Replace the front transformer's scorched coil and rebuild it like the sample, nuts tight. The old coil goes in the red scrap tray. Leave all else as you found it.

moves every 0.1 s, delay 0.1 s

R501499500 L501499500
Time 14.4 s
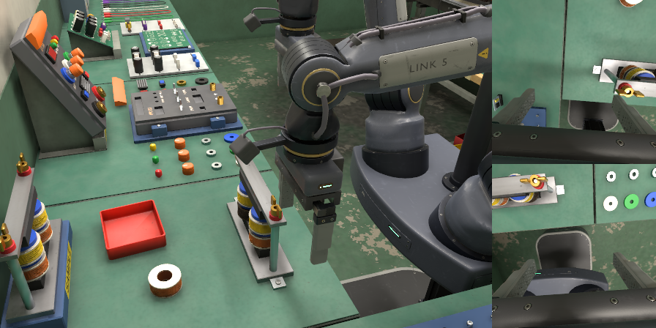C533 R523593459500600500473500596110e571526521 L519604370500600500473500596110e595530375

L502499499
L504499497500499500500 B501499497
R501500501 L507499495 B502498494
L509499493500498500500 B503496492
L512500490500498500500 B504495490
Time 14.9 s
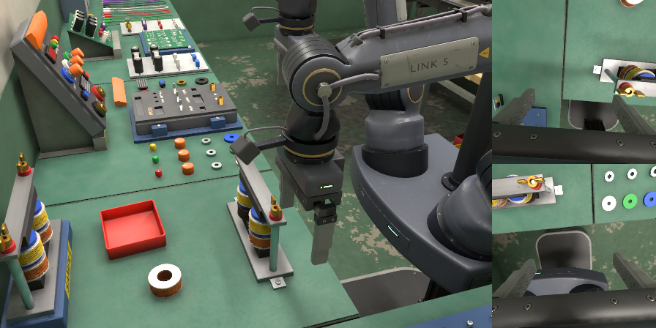C533 R522593461500600500474500597110e571526522 L519603369500600500472500596110e595530375

L515500487500497500500 B505494487
L518499485500497500500 B505493484
L520499483500497500500 B506492482
L522499482500496500500 B507492481
L523499480500496500500 B507491480
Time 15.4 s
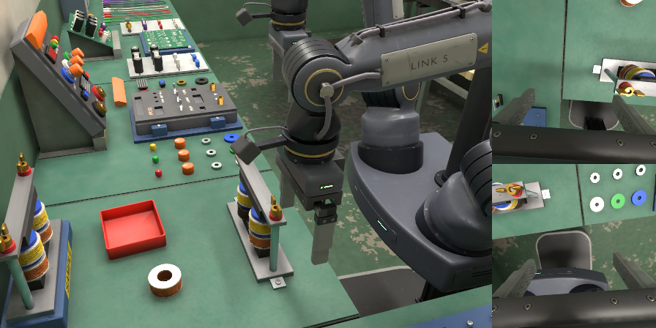C533 R519593470500600500480500598110e571526527 L519604369500600500472500596110e595529378

L524499478500496500500 B507491478
L526499478499495500500 B508490477
L526499478499495500500 B508490477
L526500477500495500500 B509489476
L526499477500495500500 B508489476
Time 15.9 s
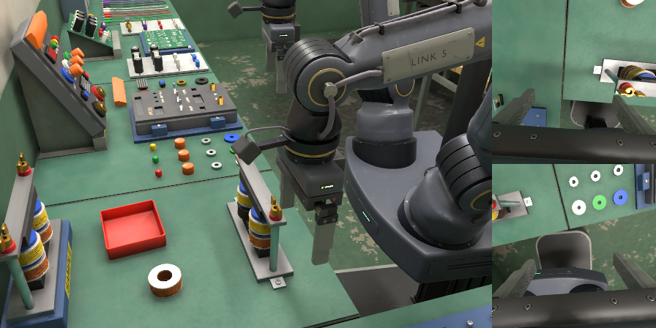C533 R515593482500600500488500599110e572526535 L519604369500600500472500596110e594527384

L526499477500495500500 B508490476
L526499478500496500500 B508490478
L524499479500496500500 B508491478
L522500480500496499500 B507491479
L522500481500496499500 B507492480
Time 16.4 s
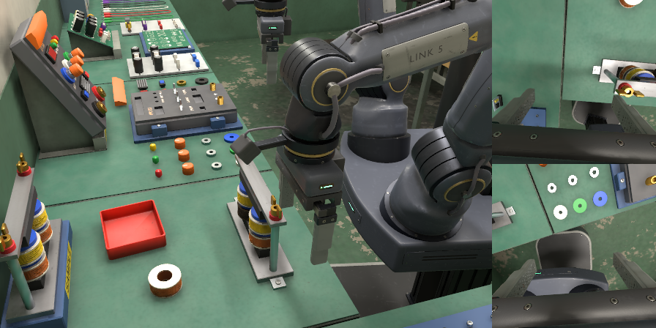C533 R512593495500600500496500600110e573526542 L518604369500600500473500596110e592527390

L520499484499497500500 B506492483
L517499486499497500500 B505493485
L515499488500497500500 B504494487
L511499490 B504496490
L509500492500499500500 B503497492
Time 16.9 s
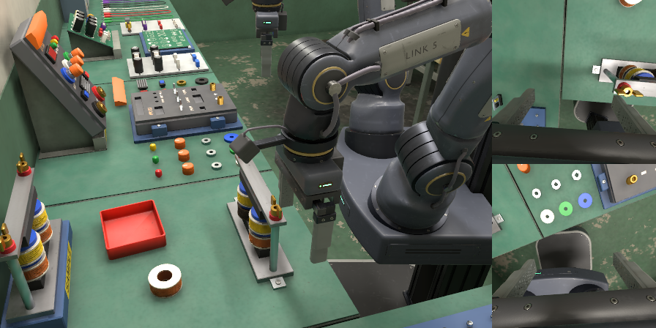C533 R511593503500600500502500600110e575526547 L518603370500600500473500596110e590527395

L506500494500499500500 B502498495
L504499498 B501498497
hold
hold
hold
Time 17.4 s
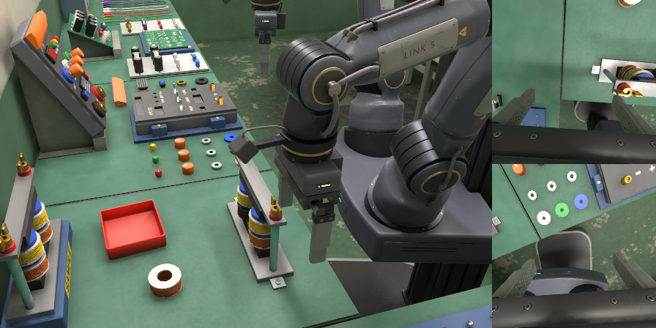C533 R510593505500600500503500600110e575526548 L518604370500600500473500596110e590527396

L500495504500501500500
L498491510500502500500
L494488523500505500500
L490487534500507500460
L488489540500509500460
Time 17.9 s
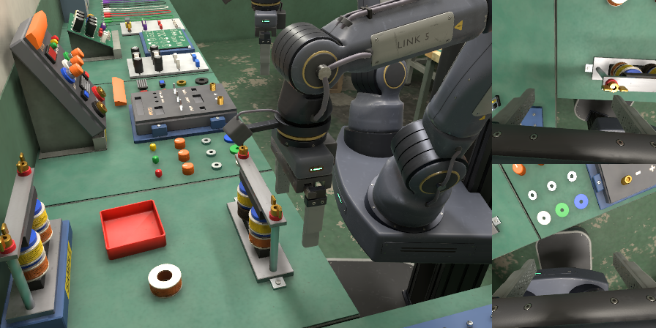C533 R510593504500600500503500600110e575526548 L515599379500600500479500598110e591527396

L489493539500509500460
L492499529500507500500
L496502517500504500460
L498503508501502500460
L500501503501500500469
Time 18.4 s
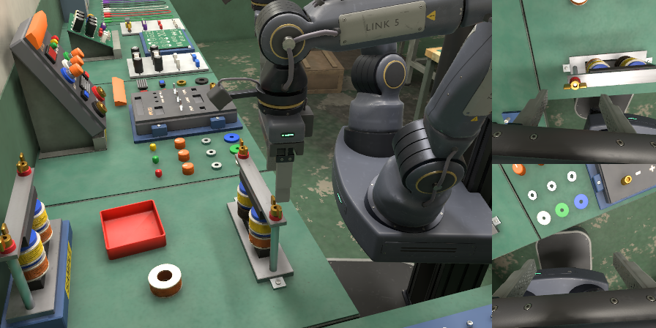C533 R510593504500600500503500600110e575526548 L511599391500600500490500599059e588527395

hold
hold
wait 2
L502499500
hold
hold
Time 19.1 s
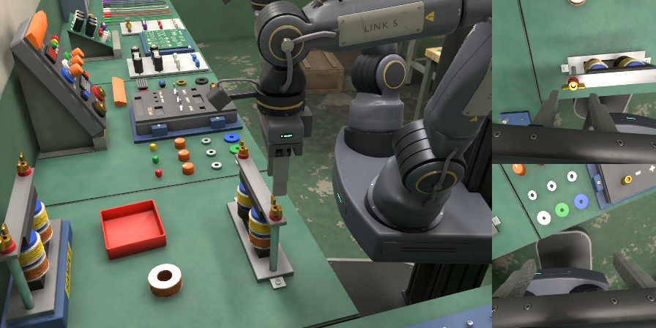C533 R510593504500600500503500600110e575526548 L511599391500600501489500599042e588527395

hold
L504502505
L507506510
L511511515
L514515519
L512518516
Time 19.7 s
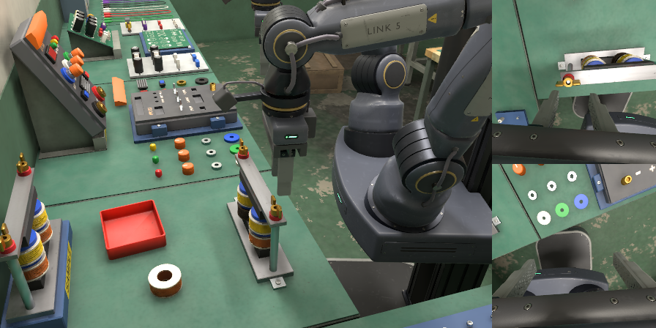C533 R510593504500600500503500600110e575526548 L514602396501600500489500599042e591527395

L508520511
L503517505
L501513502
L499508505500501501500
L495503508
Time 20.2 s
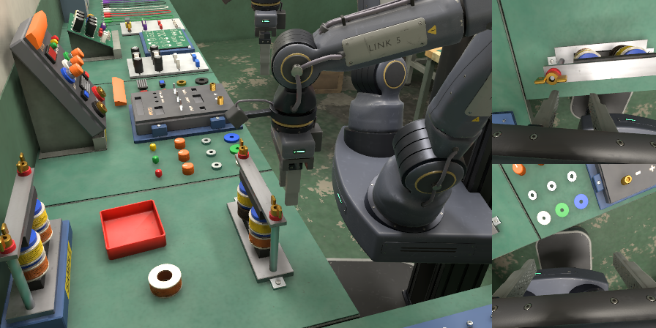C533 R510593504500600500503500600110e575526548 L517611400500600500489500599042e590527395

L490500508500501500500
L485499505500501500500
L481499502500502500500
L479499498500502500500
L481499491500502501500
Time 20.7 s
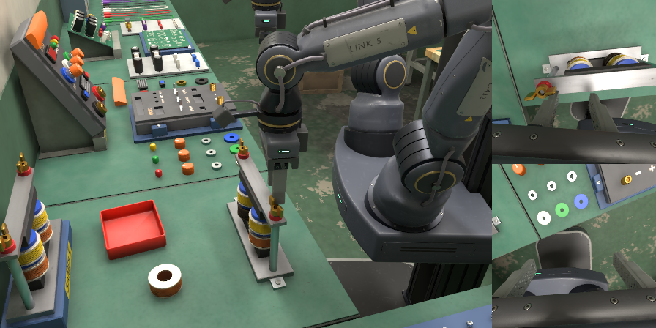C533 R511593504500600500503500600110e575526548 L510611403500600500492500600042e581527395

L488499482500502501500
L499499478
L508499478500502500500
L517499485500502500500
L523499493500502500500
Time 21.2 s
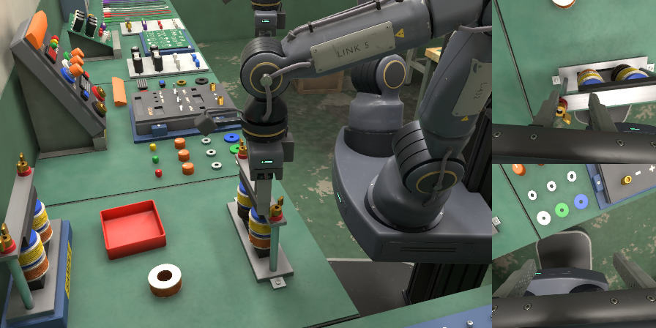C533 R510593505500600500503500600110e575526548 L507611394500600501495499600042e582527395

L526499501499502500500
L526499506
L518499515500502500500
L508499521
L498499523500502500500
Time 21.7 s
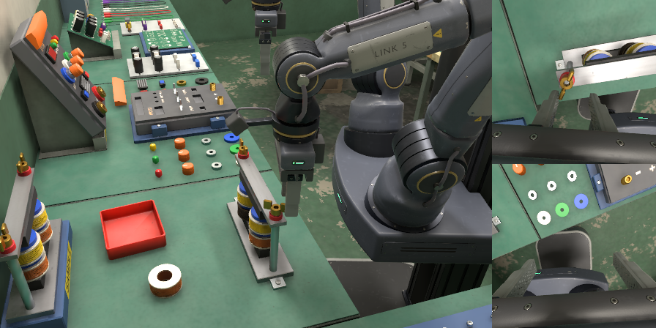C533 R511593504500600500503500600110e575526548 L518611397500600500499500600043e592527395

L489499520500502500500
L481499513500502500500
L477499505500502500500
L478499496501502500500
L481500488
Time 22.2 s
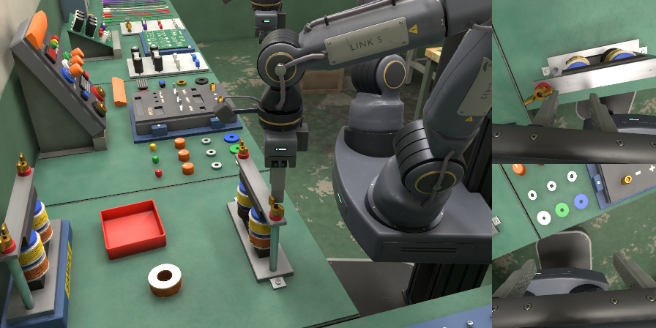C533 R510593504500600500503500600110e575526548 L510611403500600500502500600042e582527395

L490500481500502500500
L499499478
L510499480500502501500
L519499485500502501500
L525499492
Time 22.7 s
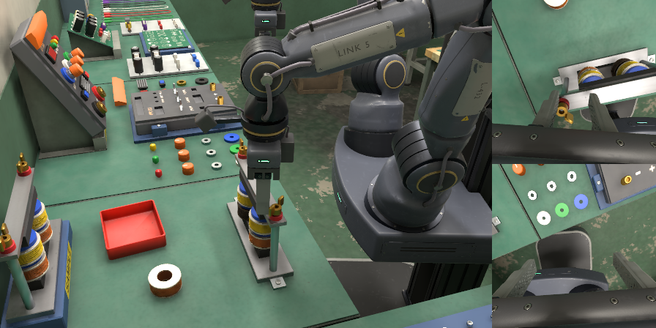C533 R510593505500600500503500600110e575526548 L508611394500600501505499600042e583527395

L527499498499502500500
L523499508
L516499516500502500500
L507499522
L499499523500502499500
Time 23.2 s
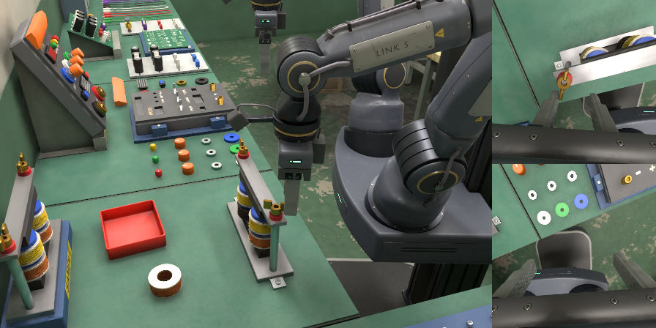C533 R510593504500600500503500600110e575526548 L518611397499600500508500600043e593527395

L489499518
L481499511500502500500
L477500504
L477500499501502501500
L482499489500502500500
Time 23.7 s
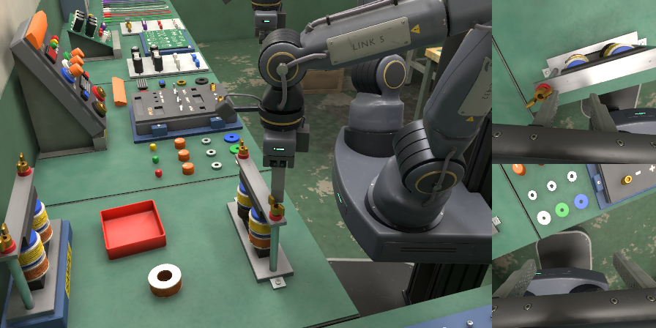C533 R510593504500600500503500600110e575526548 L510611403500600500511500599042e583527395

L491499480500502500500
L501499477500502500500
L510499479500502501500
L519499485500502501500
L525499492499502500500
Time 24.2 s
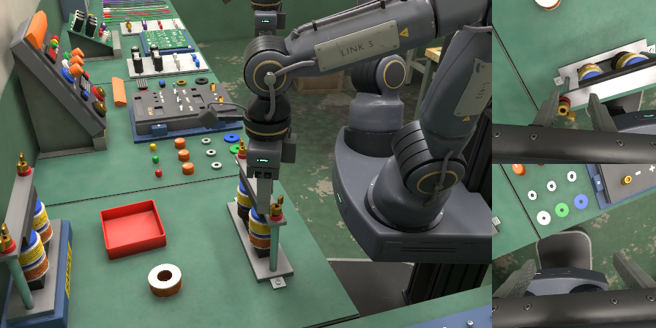C533 R510593505500600500503500600110e575526548 L509611394500600501515499599042e585527395

L526499500499502500500
L523499508
L516499517500502500500
L508500522500502499500
L497499521500502499500
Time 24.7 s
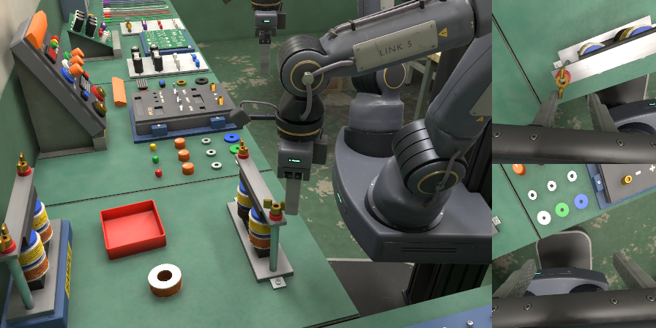C533 R510593504500600500503500600110e575526548 L519611397499600500518500598043e594527396

L487499518
L479499512501502500500
L477499506
L479499496500502501500
L484499487500502501500
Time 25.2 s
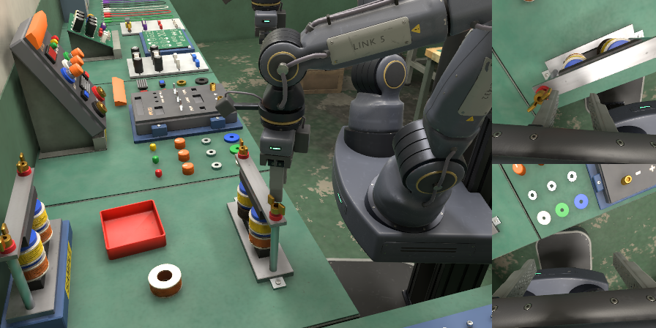C533 R510593504500600500503500600110e575526548 L510610403500600501521499598042e583527395

L492499480500502500500
L500499478500502500500
L510500480
L520500486500502501500
L526499492499502500500
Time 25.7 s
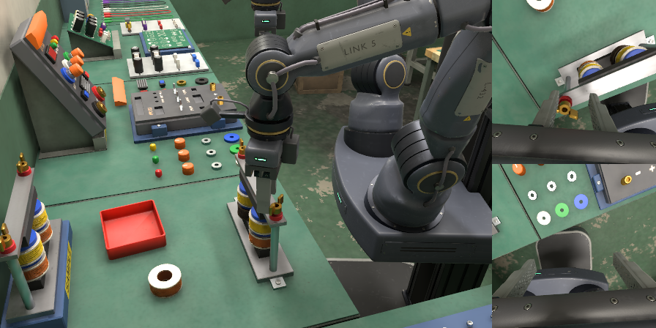C533 R510593505500600500503500600110e575526548 L509610394500600501524499597042e585527395

L526499497499502500500
L519499504
L511499508
L503500504500501499500
L497500497
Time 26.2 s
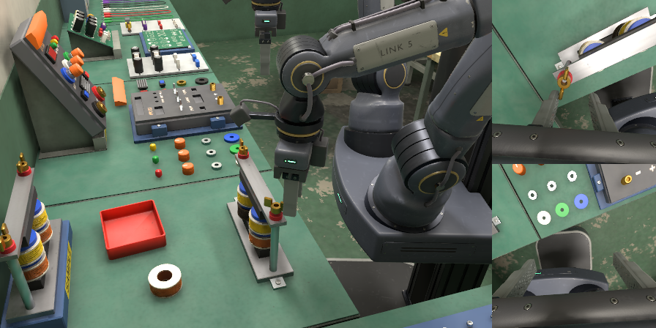C533 R510593504500600500503500600110e575526548 L519610394500600500527500596043e593527396

L490500493
L486500492
L486501496
L490501500
L495500501
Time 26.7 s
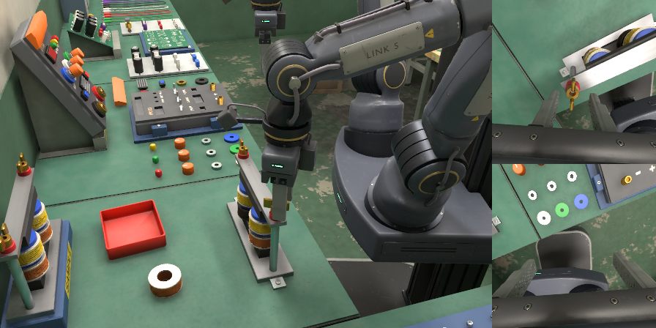C533 R510593504500600500503500600110e575526548 L513611391501600500527500596042e586527395

hold
hold
L501499500500500501460
L501499500500500500460
L501499501500500500460
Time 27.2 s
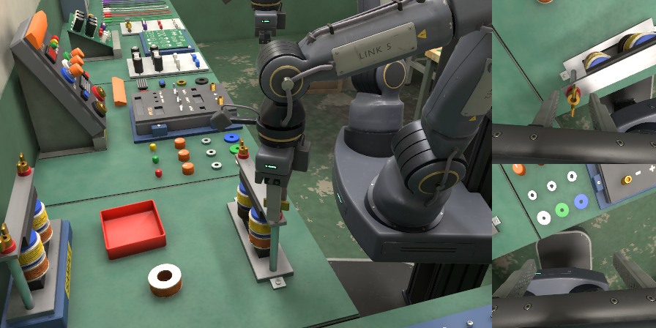C533 R510593504500600500503500600110e575526548 L512611391500600500527500596042e586527395

hold
L501499500500500500464
hold
hold
hold
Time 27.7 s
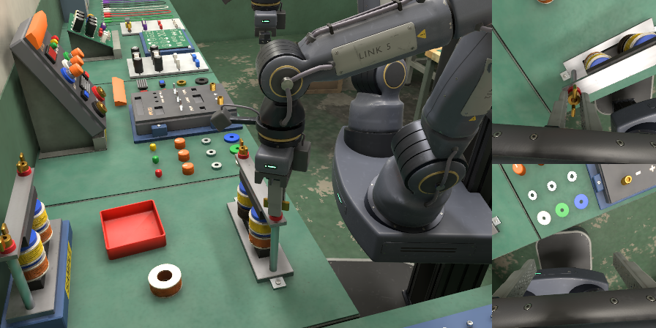C533 R510593504500600500503500600110e575526548 L512611391500600500527500596017e585527395

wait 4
L501499501500480500500
L501499501500461500500
L501499501500453500500
L501499501500453500500
L501499501500452500500
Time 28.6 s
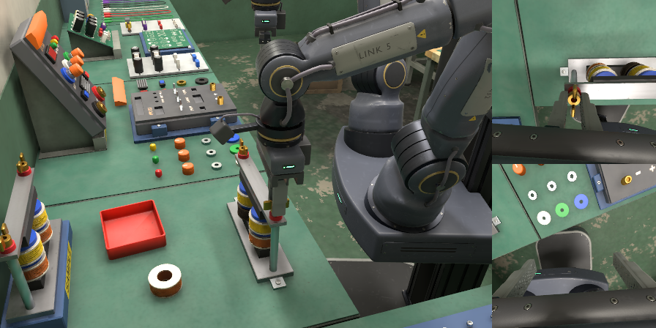C533 R510593504500600500503500600110e575526548 L512611391500600500466500594017e585527395

L501499501500452500500
L502499500500452500500
L502499500500452500500
L502499500500452500500
L502499500500451500500
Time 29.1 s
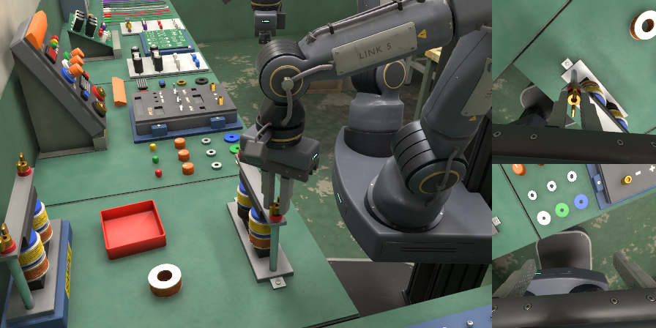C533 R510593505500600500503500600110e575526548 L511611391500600500406500535017e586527395

L502499500500451500500
L502499500500452500500
L502499500500453500500
L502499500499455500500
L502498500499471500500
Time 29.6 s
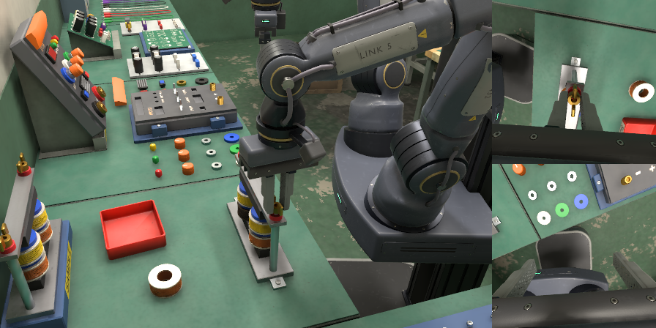C533 R510593504500600500503500600110e575526548 L511611391499600500412500452017e586527396

L502498500
L502498500
hold
hold
hold
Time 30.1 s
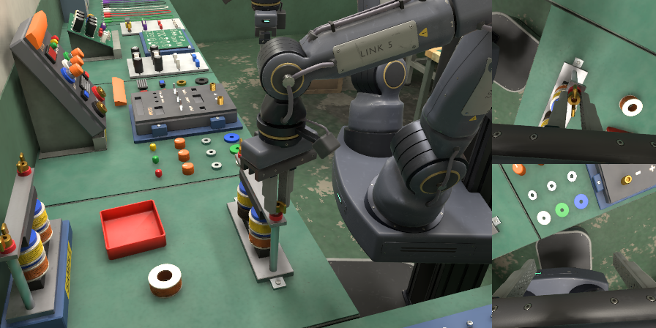C533 R510593504500600500503500600110e575526548 L512610391500600500418500443017e586527396

L500495500
L498491500500501500500
L490494499500504500500
L480502498500507500500
L471514497500510500500
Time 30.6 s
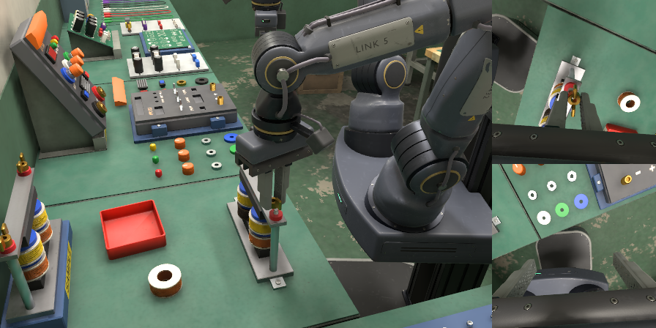C533 R510593504500600500503500600110e575526548 L507609391500600500415500448017e582527395

L465523496500512500500
L465531495500513500500
L467535496500512501500
L473539497500510501500
L478542498500508501500
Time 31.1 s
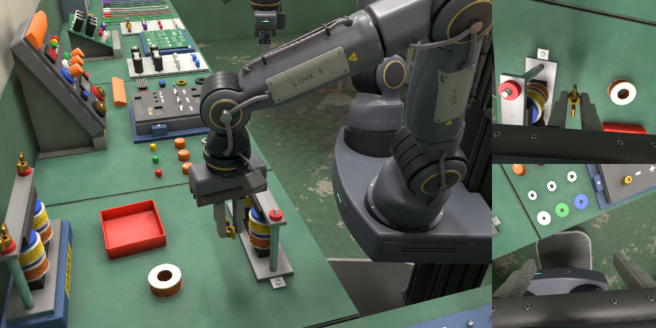C533 R510593504500600500503500600110e575526548 L490626388501600500406501467017e559532393

L486543498500505501500
L491542499500503501500
L496533499
L499523500
L501514501
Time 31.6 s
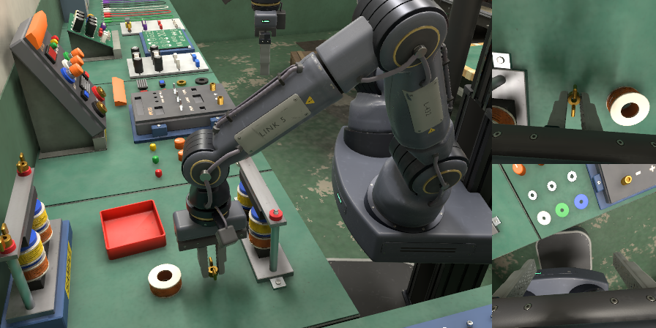C533 R510593504500600500503500600110e575526548 L485645388500600500404500472017e546538391

L501509501
L501503500
hold
hold
L501500500500501500519
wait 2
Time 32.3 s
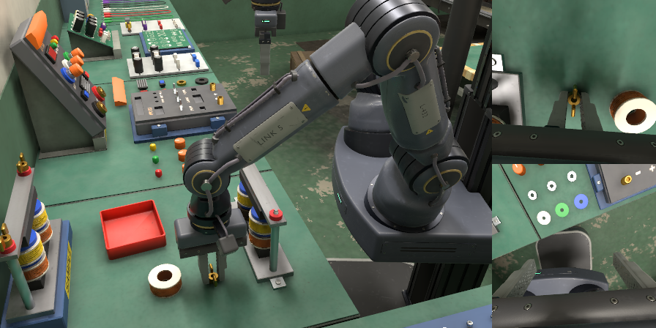C533 R510593505500600500503500600110e575526548 L485647388500600500404500473017e545539391

hold
hold
hold
hold
hold
L501496500
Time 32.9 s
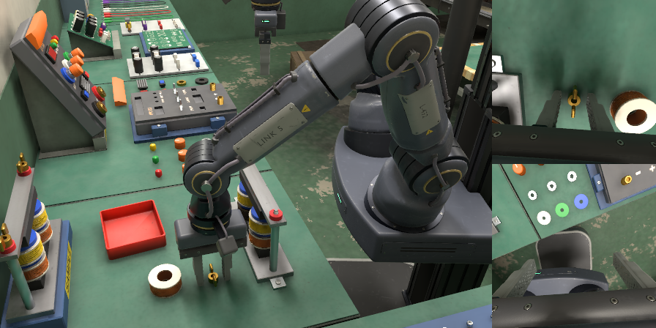C533 R510593504500600500503500600110e575526548 L485648388500600500404500473036e545539391

L501490500
L501480501
L501467501
L503458501
L507452501
